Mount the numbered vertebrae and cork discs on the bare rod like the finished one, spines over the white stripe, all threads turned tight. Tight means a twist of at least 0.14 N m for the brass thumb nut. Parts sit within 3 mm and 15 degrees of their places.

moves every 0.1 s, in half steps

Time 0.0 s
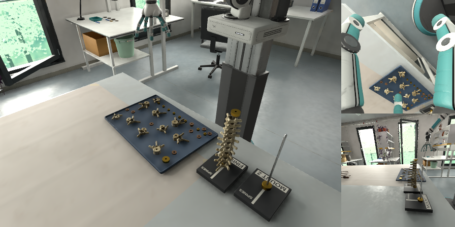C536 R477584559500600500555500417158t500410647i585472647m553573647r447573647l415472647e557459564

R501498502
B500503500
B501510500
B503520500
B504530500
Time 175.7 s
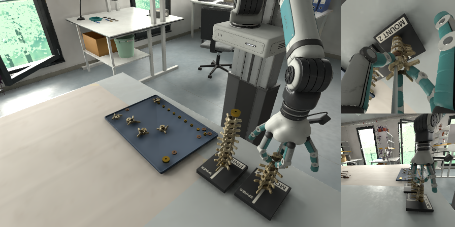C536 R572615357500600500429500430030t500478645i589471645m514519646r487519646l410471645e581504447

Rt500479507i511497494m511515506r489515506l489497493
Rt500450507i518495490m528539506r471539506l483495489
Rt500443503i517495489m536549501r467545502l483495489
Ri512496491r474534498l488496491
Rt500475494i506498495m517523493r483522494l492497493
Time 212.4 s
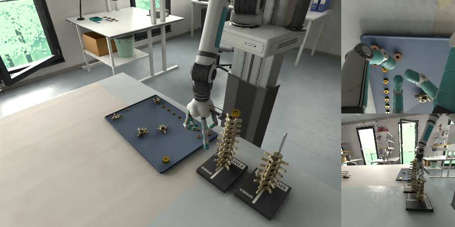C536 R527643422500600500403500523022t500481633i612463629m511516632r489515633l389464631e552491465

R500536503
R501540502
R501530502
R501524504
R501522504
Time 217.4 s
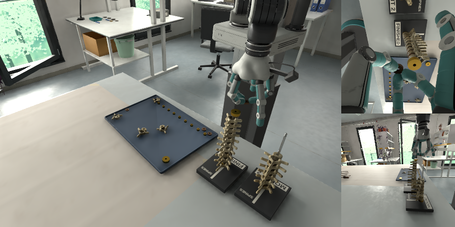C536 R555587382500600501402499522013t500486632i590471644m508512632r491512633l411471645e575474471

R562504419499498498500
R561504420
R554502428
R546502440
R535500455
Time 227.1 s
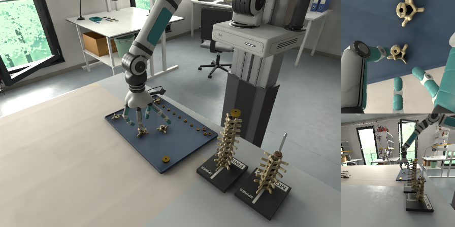C536 R468637431500600500445500417055t500465646i613464629m521529647r479529647l387463629e526505477

R501498504
hold
R501500502t500501500m499499500r501499500
R501516502t500504500m498497500r502497500
R501536504499498498500t500504499i499500501m497496499r503496499l501501501
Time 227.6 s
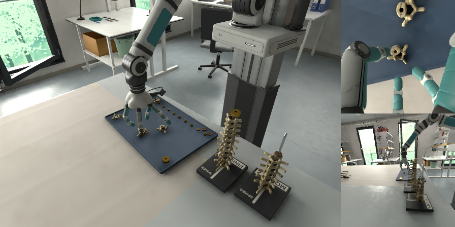C536 R467638431499600500445500417054t500465646i613464629m521528647r479528647l387463629e526506477

R501544504t500500501i500499500m499499500r501499500l501500500
R501542504t500499500m500499500l500501500
R501532502t500505498i498501502m497496498r503496498l502500502
R503524503t500501500i500501500m499500500r501500500l499500499
R501512504t500503499i499501501m498498499r502498499l500500501
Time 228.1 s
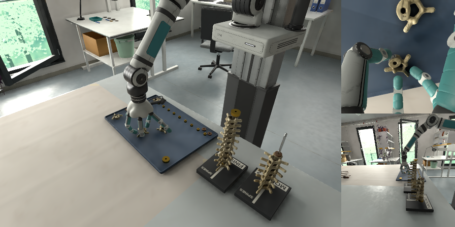C536 R468649431500600500446500416044t500470645i612464630m518524646r482524645l388464630e524513475

Rt500504499i496501504m497497499r503497499l504501503
Rt500499501i501499499m501501501r499501501l499500499
Rm501501501r499501501
R501498502t500500501m500499501r500499501
Rt500504501m498497501r502497501
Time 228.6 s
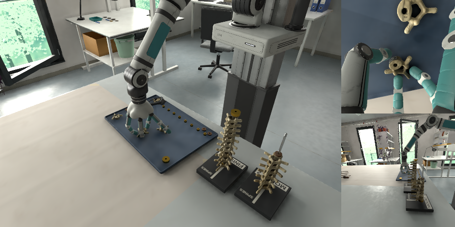C536 R468650432500600500446500416045t500469646i611464631m517524646r482525646l388464630e523513475

hold
Rt500504500m497496500r503496500
Rt500506500m497495500r503495500
Rt500503499m498497499r502497499
Rt500509496i500500499m495494496r505494496l503501503
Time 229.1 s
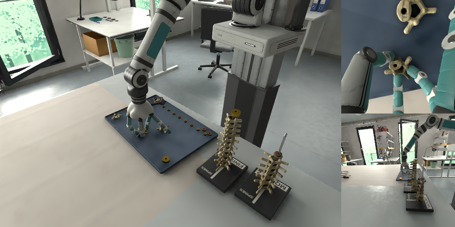C536 R468650431500600500446500416032t500476647i610464631m514519647r486520647l388464629e523513475

Rt500511494i497501503m494492495r506492495l505501505
Ri494502505l506502505
Rt500512494i494502505m494491495r506491495l506502505
Rt500513494i494502504m493490495r507490495l506502505
Rt500513493i495502504m493490494l506502505
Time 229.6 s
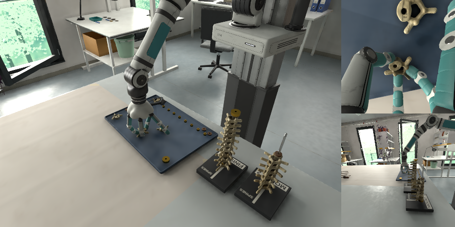C536 R468650432500600500446500416029t500478646i603466637m513518646r487519646l394466635e523513475

R500496503l506502504
R500492503i495502503l506502504
R501486502t500512494i498501501m493491495l505501503
R509474498l506502504
R516460491i497501501
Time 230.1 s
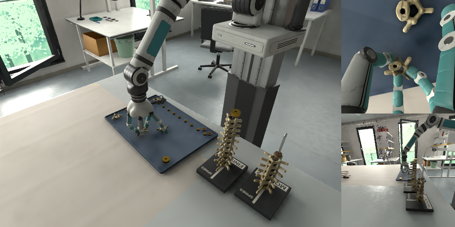C536 R468647431500600500446500416029t500478646i598468641m513518646r487519646l403468641e524511476

R524444485
R530434480i495502503
R544428471500498500500i494502503
R557428462502496499500
R565430456502496499500
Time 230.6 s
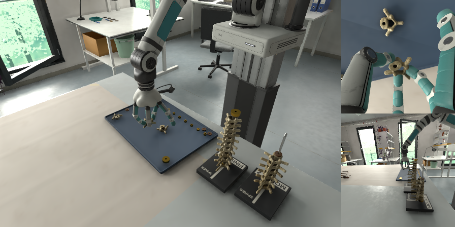C536 R478630424500600500447500415029t500478646i591471644m513518646r487519646l406470644e533498475

R569434452500496500500
R571436451500494500500
R571436451499494498500
R569434452499494498500
R569434452500494500500
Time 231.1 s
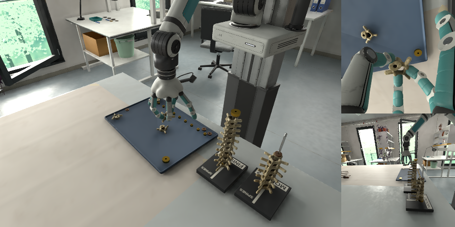C536 R497613410500600500451500413029t500478646i590471645m513518646r487519646l406470644e547486473

R571436451500494500500
R571436451
R569436452500494497500
R568436450499494498500
R571436451500494500500
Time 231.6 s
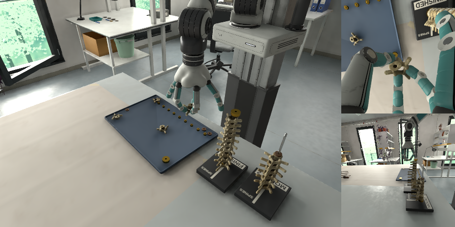C536 R516596395500600500456500410029t500478646i590471645m513518646r487519646l406470644e559480472

R572438449500494500500
R576448447499494498500
R579460444499494498500
R583478443500494500500
R586492441500494500500
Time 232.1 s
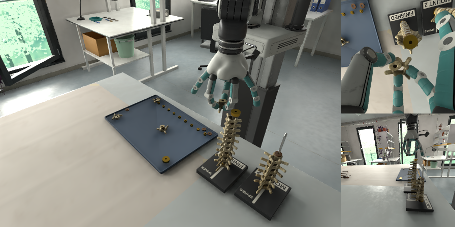C536 R535584381500600500460500408029t500478646i590471645m513518646r487519646l406470644e569479468

R588500439499494498500
R586504441499494498500
R583504443500494500500
R578504447500494500500
R568502453499496498500
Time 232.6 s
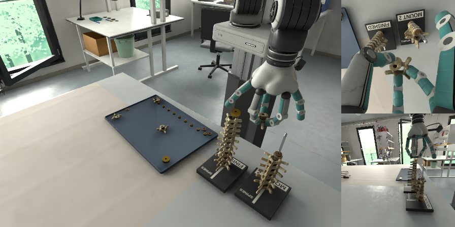C536 R560585363500600501466500406029t500478646i590471645m513518646r487519646l406470644e577488458

R554502462499496498500
R542500472
R533500480
R518498490497498500500
R506498500
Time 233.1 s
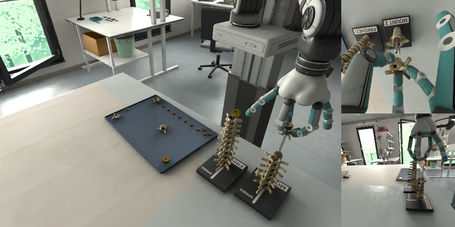C536 R571586355500600500468500405029t500478646i590471645m513518646r487519646l406470644e581494453

hold
hold
hold
hold
R507510505500502500500
R512522508500504500500
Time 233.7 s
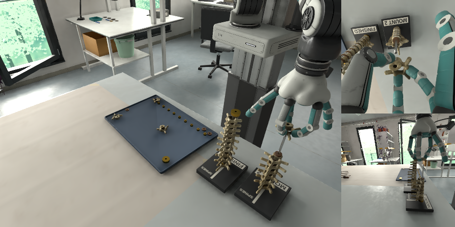C536 R571586355500600499468500405029t500478646i590471645m513518646r487519646l406470644e582494453

R509522508500508500500
R502512506500514500500
R498506504500524500500
R497504505500532500500
R497502505500536500500t500511495i499500500m493492495r507490494
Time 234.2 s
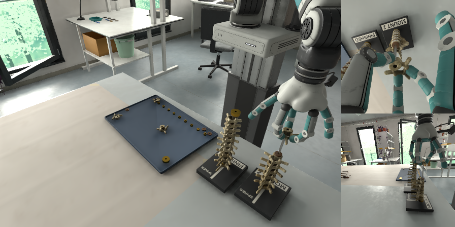C536 R572591356500600500452500412029t500478646i590471645m513518646r487519646l406470644e582495452

R498502504500538500500
R500504506500536500500
R500506506500530500500
R500506503500516500500
hold
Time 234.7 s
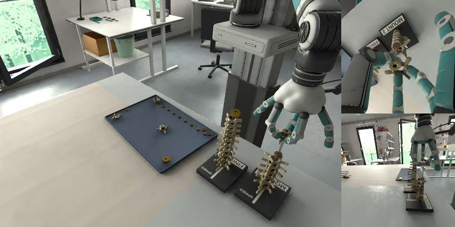C536 R571593356500600500429500429029t500477646i589471645m513518646r486518646l406470644e582495452

Rr507491495
Rm494493496r507492495
R500500503
R501518504
R501540504
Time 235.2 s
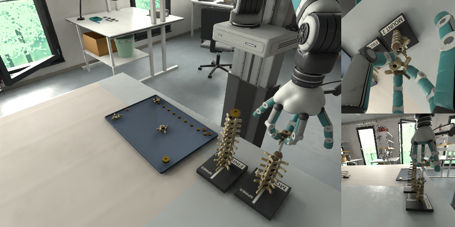C536 R571594356500600500429500429029t500477646i589471645m513518646r487518646l406470644e581496452

R500558503
R501562502498502501500
R500552503
R500536503
R500518503
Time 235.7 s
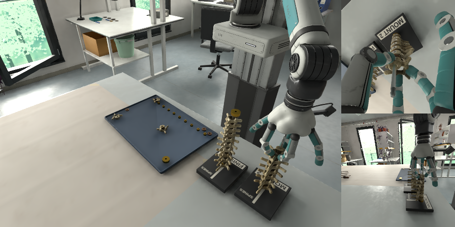C536 R571609356500600500429500430029t500477646i589471645m513518646r487518646l406470644e581502448

hold
hold
Rt500511495m494493496r506492495l500500499
Rt500500501i504499498m500502501r500500501l497499498
Rt500481506i512496494m512517507r486520507l490497494
Rt500455506i515495491m531542505r470542505l485495490
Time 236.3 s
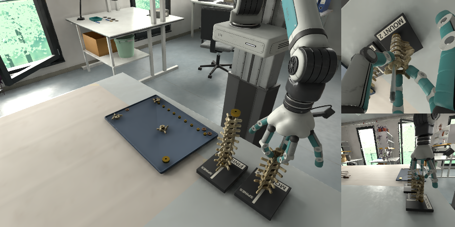C536 R571610356500600500429500430036t500474648i592470643m515521648r485521648l403469642e581502448

Rt500443502i518494488m536548501r465548501l485495488
Rt500455496i514496490m525535497r476533497
Rt500474494m516522494r484522494l494498494
Rt500486495i505498496m508511495
Rt500493498m505507497r495507497
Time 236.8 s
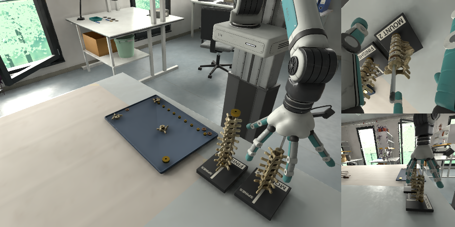C536 R571610356500600500429500430157t500413648i612464630m551570648r449570648l392465634e581502448

hold
Rt500498499i501500499
Rt500501500
R501484504t500507500m498497500r502497500
R501464504t500511500m496494500r504494500
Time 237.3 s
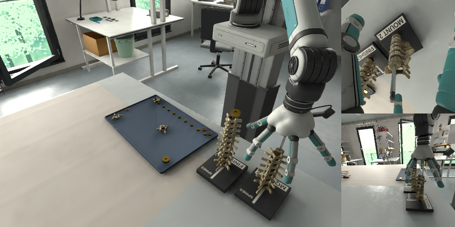C536 R571609356500600500429500430158t500411647i613463629m552572647r447572647l392465634e581502448

R501442504t500512500m494492500r506492500
R501426504t500509500m494491500r506491500
R496416508t500507500m494491500r506492500
R487408516t500505500m494491500r506492500
R467426536500500497500t500504500m494491500r506492500
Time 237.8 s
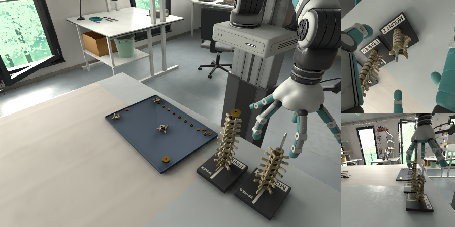C536 R570589357500600500429499430131t500427647i613463629m543559647r456560647l392465634e581492454

R444460560500502497500t500505500m493491500r506492500
R428486576500502497500t500506500m493491500r506492500
R425498579500502497500t500507500m493491500r506491500
R425504579502502496500t500508500m493491500r506491500
R428510579t500508500m493491500r507491500
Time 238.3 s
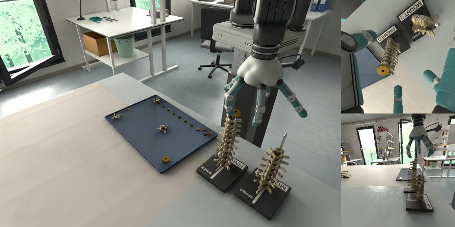C536 R552585376503600500428502431104t500435647i613463629m534546647r465548647l392465634e574479466

R428516579502502499500t500508500m493491500r507491500
R428522579502504499500t500508500m494491499r507491500
R428528576500504497500t500508500m497496500r503496500
R428532573500502497500t500509499m497496498r503495499
R431536574502502499500t500510500r502497499
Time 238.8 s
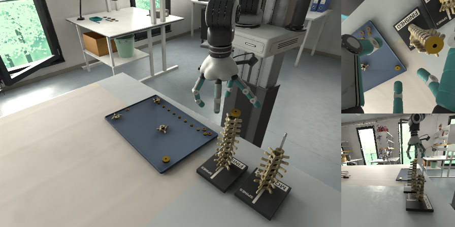C536 R532592396506600500426504433080t500448647i613463629m526536647r472538647l392465634e565475475

R431536574502502499500t500501500m499499500
R431536574500502497500t500507499i497501502m496494499r505493498l497499497
R431538574t500502500i500499500m500500501r501499499l495498495
R431538574502502499500t500502500i501500500m500499500
R431538574502504499500t500506499i499500501m498497499r503497499l497499497
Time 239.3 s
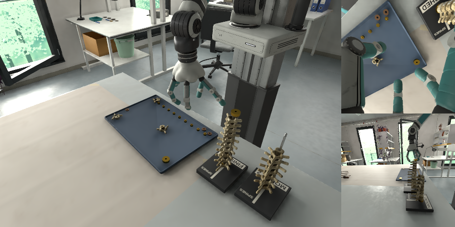C536 R513603415508600500425506434069t500455647i613463629m524533646r476533645l391465633e555476479

R431540574500504497500t500502499i500501500m501502500r499501500
R431538574i501500499m501502500
R431538574500502500500l498499498
R433538572502502499500l498499498
R431538574500502497500
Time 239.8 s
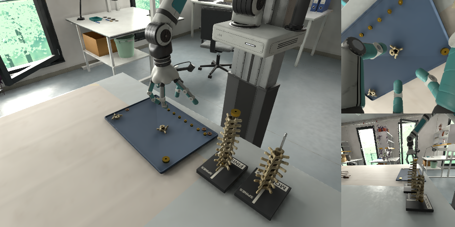C536 R494614435511599500424508436069t500457646i613464629m525534646r475534645l393465634e542481484

R431538574
R431538574502502499500
R431536574502502499500
R431538574500502497500
R431538574
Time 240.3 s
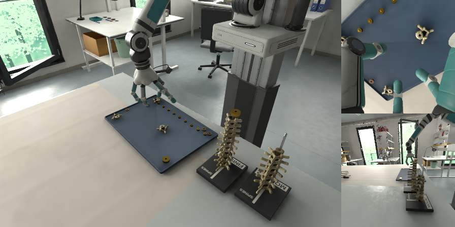C536 R477624452513599500423510437069t500457646i613464629m525535646r475534645l393465635e528490491

R433538570500504500500
R436534567502504499500
R444530560
R453526553
R464520541500502500500
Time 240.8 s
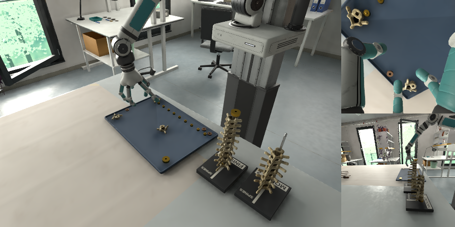C536 R459634471515599500422512439069t500457646i613464629m525535646r475534645l393465635e517501498

R473514530
R484508519500500500500
R494502508
hold
hold
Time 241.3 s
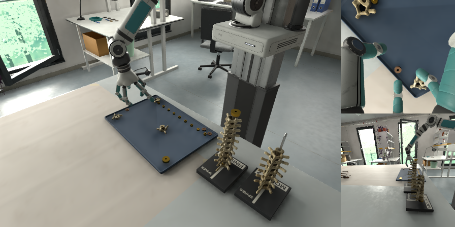C536 R455637475516599500422513439069t500457646i613464629m525535646r475534645l393465635e514504500

hold
R503502500
R501520502
R503540503
R503542503
R501532502
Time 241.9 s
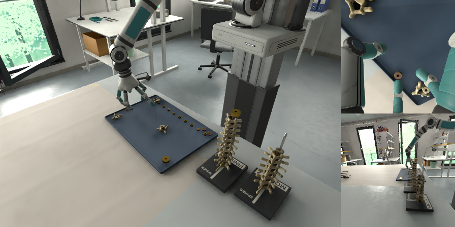C536 R455644475516599500422513439069t500457646i613464629m525535646r475534645l393465635e512509499

R501524502
R501520502
hold
R504502502
R513500502r499502501
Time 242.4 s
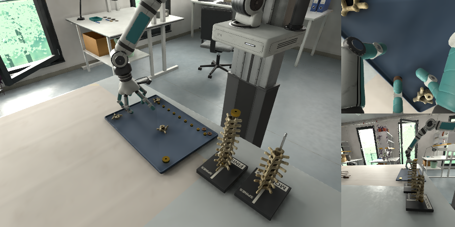C536 R455648475515599500421512439069t500457646i613464629m525535646r475534645l393465635e511512499

R523500502
R527500501
R527500501r499502501
R518500500
Rr499502501
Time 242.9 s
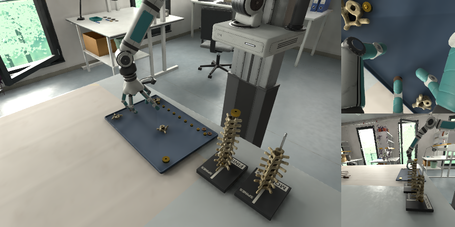C536 R460648475515599500421512439069t500457646i613464629m525535646r475534645l393465635e513508498

R501492502
R501484502t500502498m499499498r501500499l494498494
R498476501500496500500t500505494m497496494r503496494
R496476501500494503500t500508490m495493490r505492489
R488488502498488507500t500510489m494492489r506491489
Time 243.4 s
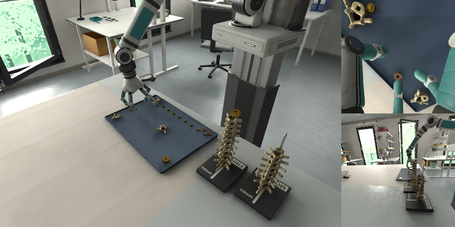C536 R459644475515599501423512438060t500462640i613464629m522531640r478531640l392465633e514506499

R482500500496482508500t500511492m494492492r506491492
R477504501498480510500t500509496m494492496r507491496
R477506501498478510500m494492499r506492499
R479506502498478510500m497495500r503496500
R480506501499480511500t500502500m497496500r503496500
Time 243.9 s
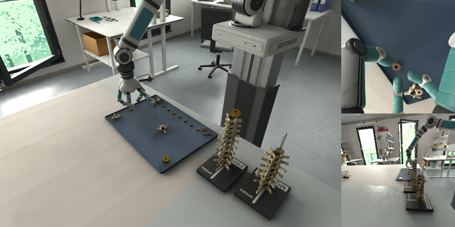C536 R453645475506600500435504424033t500474633i613464629m514519633r486519633l392465633e513507499

R482504500499482511500t500504500m498496500r502497500
R486504502499486508500t500506500
hold
R498498501498498501500t500501499i499500501m498498499r501498499l496499496
Rt500502498i496501503m497497498r503497498l498499498
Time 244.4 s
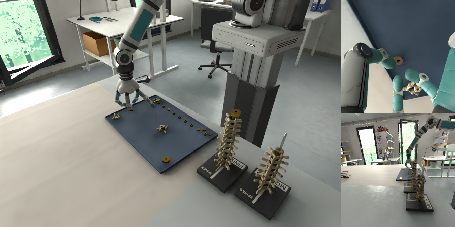C536 R450646475500600500443500418024t500480632i613464629m512516633r488516633l392465633e513507499

Rt500501501i500499500m499500500r501500500l496499496
R501502502t500501501i501500499m501501500l494498494
R501516502r499501501l494498494
R500530500l496499496
R500532500l496499496
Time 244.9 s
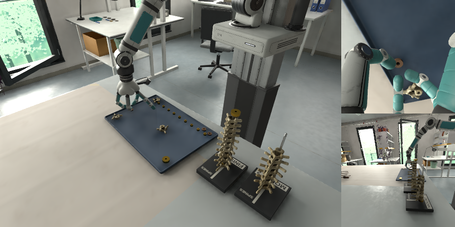C536 R449650475500600500443500418023t500480633i613464629m512516632r489516633l390464632e512510498

R500526500
R501518502l496499496
R501514502
hold
hold
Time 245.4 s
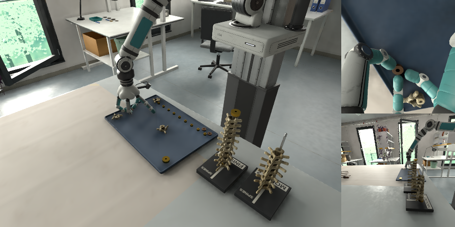C536 R449654475500600500443500418022t500481632i613464629m512515632r489515632l390465632e511514498

Rt500503501m498498501r501498501l497499497
Rt500504501m497497501r502497501
Rr502497501
Rt500504501m497497501r502497501
Rt500499500m500501500r500500501
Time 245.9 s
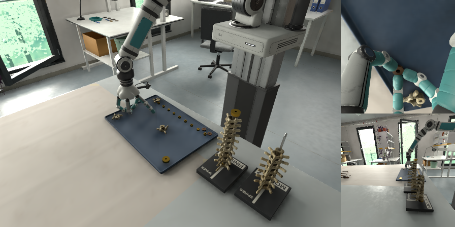C536 R449654474500600500443500418015t500485632i613464629m510512632r491512632l391465632e511514498

Rt500501499i498500502m499499499r501499499
Rt500502498i496501504m498498498r501498498l500500499
Ri494502505l502501502
Ri494502505l503501502
Ri494502505l502500501
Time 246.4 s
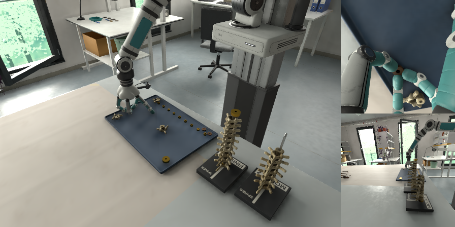C536 R449654474500600500443500418013t500485631i609465632m509512631r491512631l393466635e511514498

R503500503i494502505m499499499l501500501
R503494503l504501503
R503484503i494502505l505502504
R503474503501500502500i494502505r502499499l503501502
R501470502t500502499i495501503m499498499r502498499l502501501
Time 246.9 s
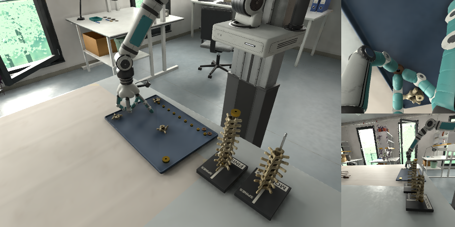C536 R449652475500600500443500418013t500486631i603467637m509512631r491511632l398467638e512511498

R501470502t500503499l503501502
R501476502t500503498i497500502m498497498r503498498l505502503
R501488502t500504498i494502503r503497498l507502504
R501496502i493502504
Ri496502503l506502503
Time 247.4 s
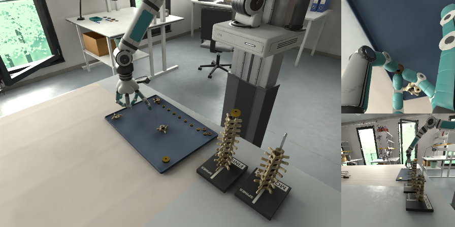C536 R449647475500600500443500418013t500486632i597468641m509512632r491511632l404469642e513508498

Ri495502502l505502503
R506488498t500504497l505502502
R514472491i498500501
R520454483i498501501
R529442476
